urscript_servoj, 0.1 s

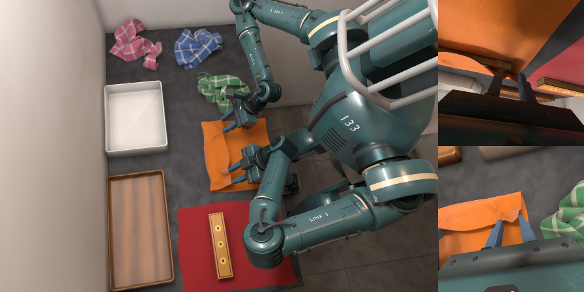R joints 69 50 -106 142 22 -87 98, 346 -154 52, 56 1 -83, 3 -100 1, 33. L joints 85 13 -117 129 -143 92 -53, 349 30 52, 59 0 -81, -2 100 -2, 31. Torso joints 322. Camera 511 372 1063, -12 -40 -91, -99 15 6
servoj([1.2001, 0.8645, -1.8437, 2.4853, 0.3866, -1.5228, 1.7101]) # right
rq_move(179) # right
servoj([1.4826, 0.2298, -2.0461, 2.2499, -2.5009, 1.6029, -0.9300]) # left
rq_move(182) # left
set_torso([0.322])

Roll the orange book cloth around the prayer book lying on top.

servoj([1.2286, 0.8652, -1.8123, 2.4855, 0.5170, -1.5171, 1.6653]) # right
servoj([1.4858, 0.2539, -2.0055, 2.2542, -2.4255, 1.5766, -0.9501]) # left
rq_move(175) # left
